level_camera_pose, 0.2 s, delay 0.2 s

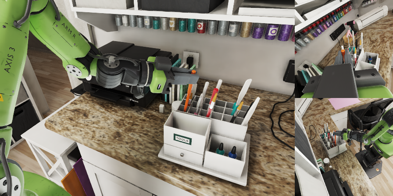R 107 269 491, 95 24 22, 17 22 -96, 10. Camera 553, -3 56 83, 100 6 0
R527567373595524522517522404010

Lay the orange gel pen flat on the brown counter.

R527556371595524522517522404007
